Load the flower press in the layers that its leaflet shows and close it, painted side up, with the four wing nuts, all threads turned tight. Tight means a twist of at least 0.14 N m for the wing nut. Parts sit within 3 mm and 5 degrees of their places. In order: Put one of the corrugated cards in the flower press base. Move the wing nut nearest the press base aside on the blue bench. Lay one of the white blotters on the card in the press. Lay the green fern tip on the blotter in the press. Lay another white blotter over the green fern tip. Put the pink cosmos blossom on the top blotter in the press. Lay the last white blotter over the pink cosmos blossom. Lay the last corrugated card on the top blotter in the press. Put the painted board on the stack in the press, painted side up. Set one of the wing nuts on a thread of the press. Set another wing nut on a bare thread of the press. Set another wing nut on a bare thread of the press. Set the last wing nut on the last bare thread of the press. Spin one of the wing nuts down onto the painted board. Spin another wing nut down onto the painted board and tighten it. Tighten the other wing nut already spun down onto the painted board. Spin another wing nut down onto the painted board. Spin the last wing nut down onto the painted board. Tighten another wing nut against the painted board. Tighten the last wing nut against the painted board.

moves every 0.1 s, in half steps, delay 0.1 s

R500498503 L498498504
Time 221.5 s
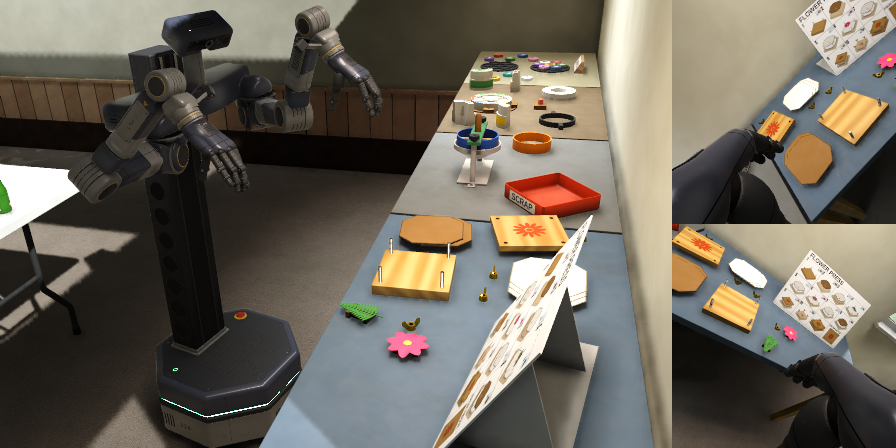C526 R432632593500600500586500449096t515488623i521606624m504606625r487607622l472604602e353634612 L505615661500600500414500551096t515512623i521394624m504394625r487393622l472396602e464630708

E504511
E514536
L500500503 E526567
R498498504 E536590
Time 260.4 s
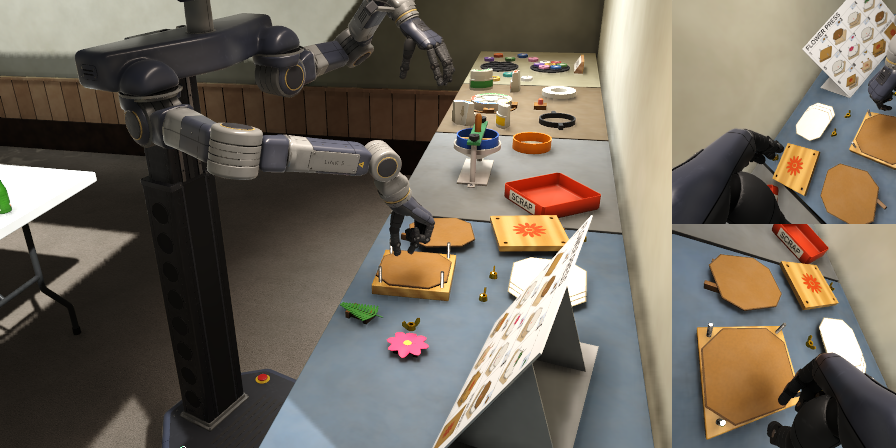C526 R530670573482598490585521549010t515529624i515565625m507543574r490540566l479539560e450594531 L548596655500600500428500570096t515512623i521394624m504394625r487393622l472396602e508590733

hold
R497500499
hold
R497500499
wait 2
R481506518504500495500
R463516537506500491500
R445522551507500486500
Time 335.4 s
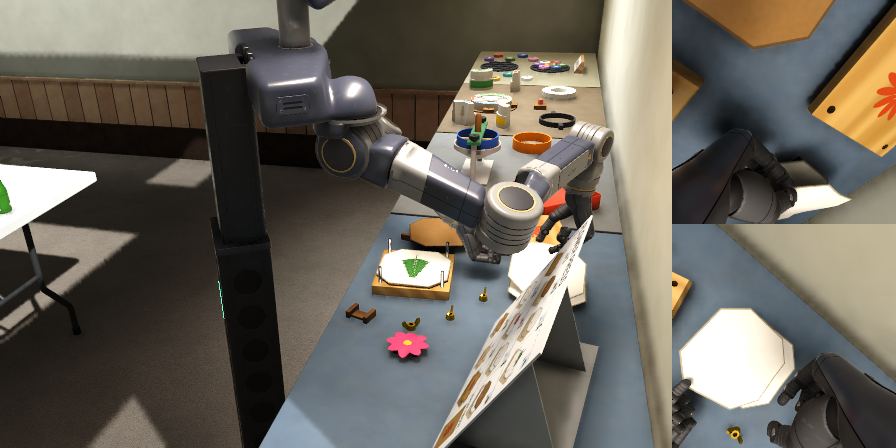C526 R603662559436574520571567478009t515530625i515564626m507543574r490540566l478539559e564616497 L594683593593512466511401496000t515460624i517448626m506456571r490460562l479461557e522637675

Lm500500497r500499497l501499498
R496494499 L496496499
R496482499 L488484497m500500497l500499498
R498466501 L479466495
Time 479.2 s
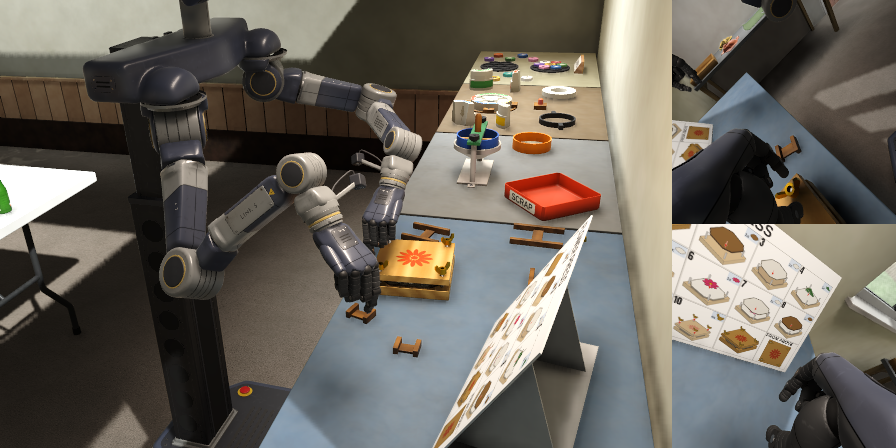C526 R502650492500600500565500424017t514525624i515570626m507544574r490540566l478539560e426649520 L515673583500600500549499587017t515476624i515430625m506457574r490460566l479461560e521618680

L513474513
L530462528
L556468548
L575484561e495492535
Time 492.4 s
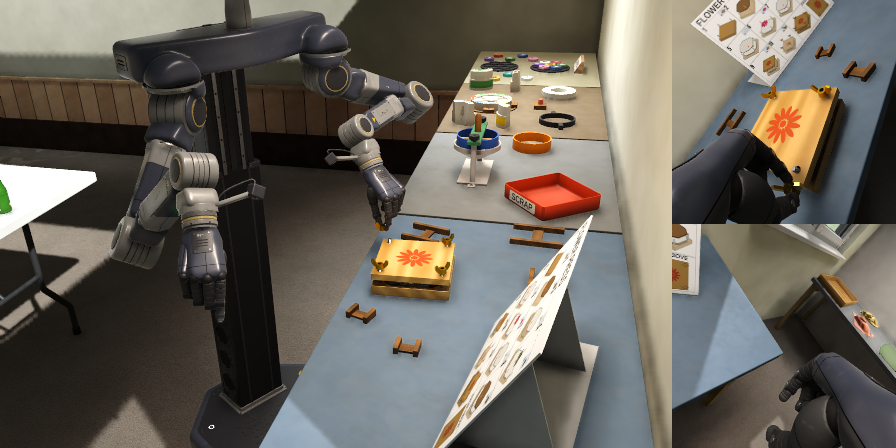C526 R443650491500600500517500401017t514525624i515570626m507544574r490540566l478539560e391649554 L521676619501600500440500580003t516466624i517440626m506455563r490458556l478458551e548626708

L500500503
Lt503486496
hold
hold
Le481522513
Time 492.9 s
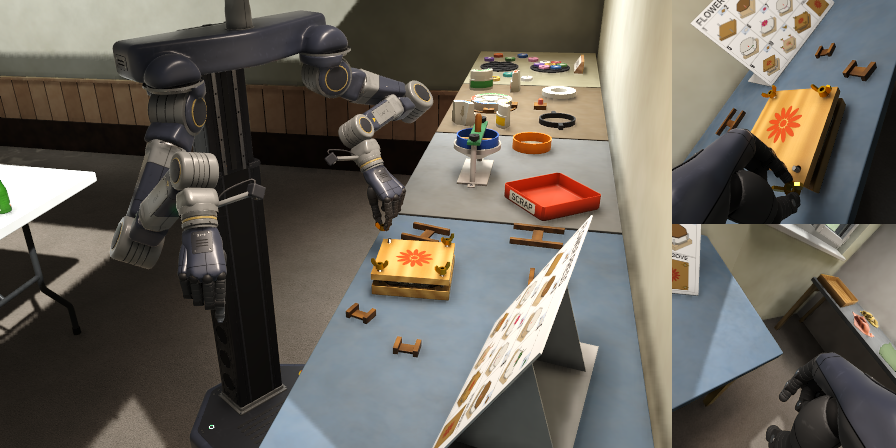C526 R443650491500600500517500401017t514525624i515570626m507544574r490540566l478539560e391649554 L521676620501600500440500580003t516466624i517441626m506455563r490458556l478458551e547625708

Le454548526
Le437562528
Le434560522
Le432556518
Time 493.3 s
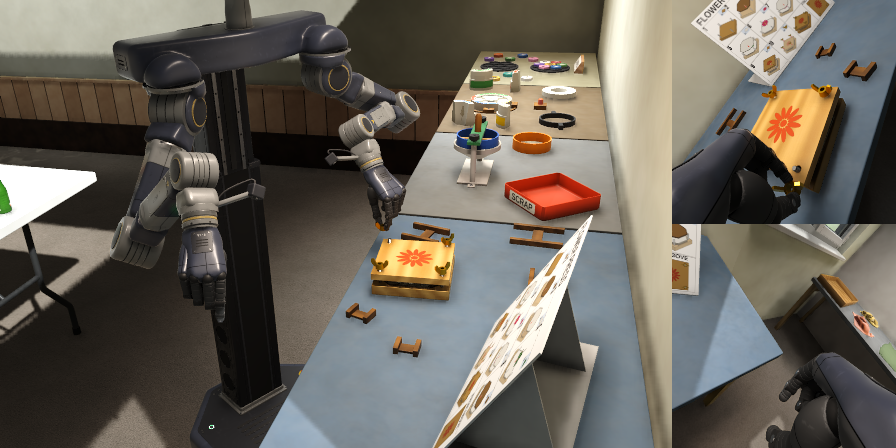C526 R443650491500600500517500401017t514525624i515570626m507544574r490540566l478539560e391649554 L521676620501600500440500580003t516466625i517441626m506455563r490458556l478458551e539634712

Le430554511
Le430548509
L506500487
L516502466e507530458
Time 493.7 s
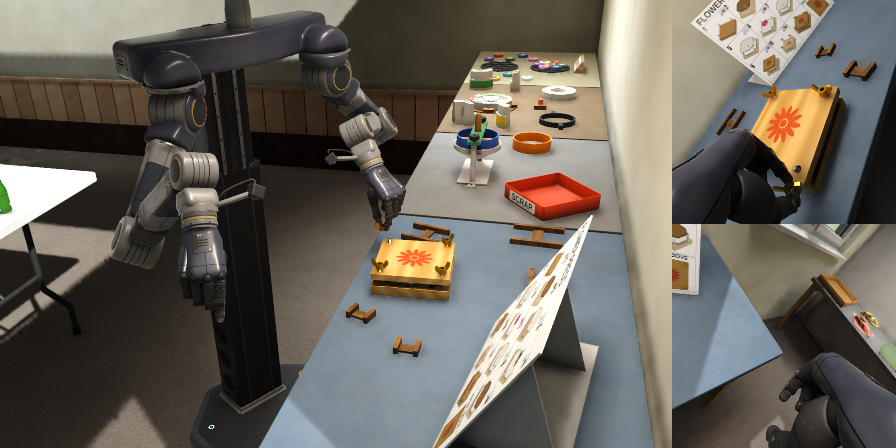C526 R443650491500600500517500401017t514525624i515570626m507544574r490540566l478539560e391649554 L521676619501600500440500580003t516466625i517441626m506455563r490458556l478458551e524645715

L517510465e527516460
L511514475e524502478
L503514490498500499500e514496493
L500512500498502499500
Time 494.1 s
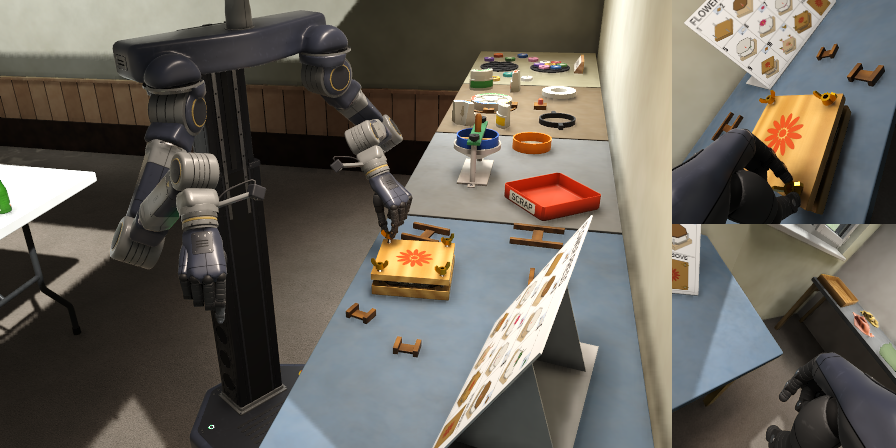C526 R443650491500600500517500401017t514525624i515570626m507544574r490540566l478539560e391649554 L524679612500600500440500580003t516466625i517441626m506455563r490458556l478458551e526649708

L499508504498534499500
L497504503500578500500
L497502503502596501500
L497502503500590500500e586370507
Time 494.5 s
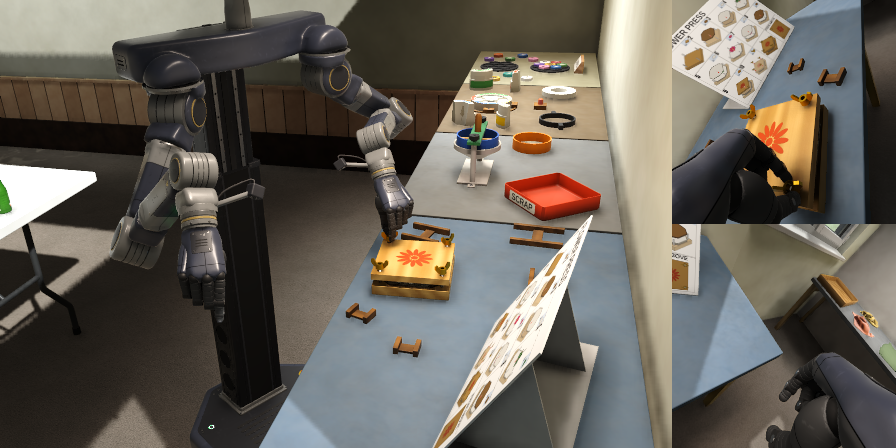C526 R443650491500600500517500401017t514525624i515570626m507544574r490540566l478539560e391649554 L525680612501600500473500596003t517465624i517439626m506455563r490458556l478458551e534638713

L497502503500584500500e577376484
L497502503500580500500e569384462
L500502503500574500500
L500502503500572500500e532464459
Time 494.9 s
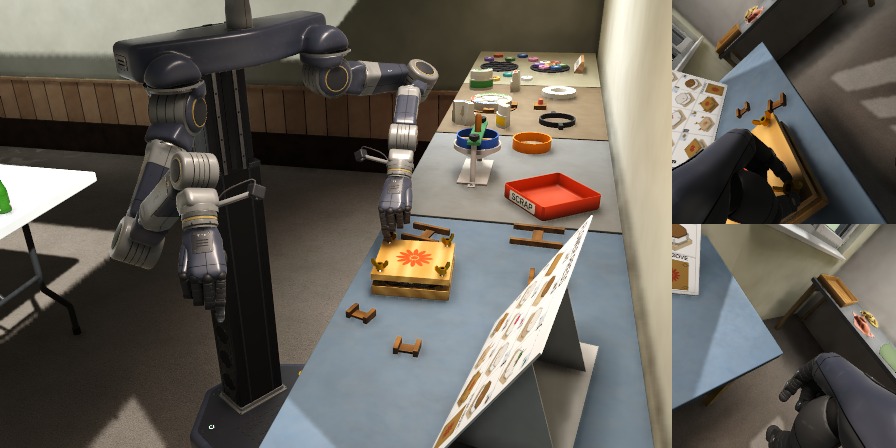C526 R443650491500600500517500401017t514525624i515570626m507544574r490540566l478539560e391649554 L525680612502600500534500594003t517465624i517440626m506455563r490458556l478458551e552611710

L500502503500584500500e514530462
L497500503500596500500
L497500503499572502500
L497500503500532503500t500487496i502517494
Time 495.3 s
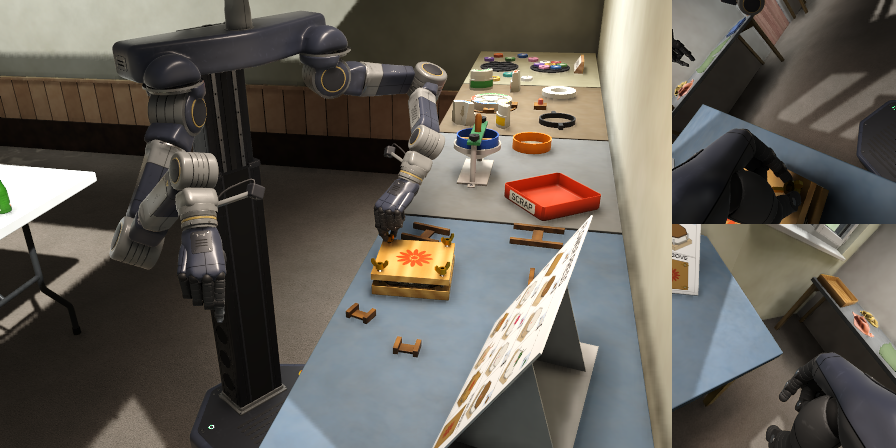C526 R443650491500600500517500401017t514525624i515570626m507544574r490540566l478539560e391649554 L525680612502600498582500557003t517465624i517440626m506455563r490458556l478458551e557611701

hold
hold
Lt500491497i501511496
Lt501498499i500502499
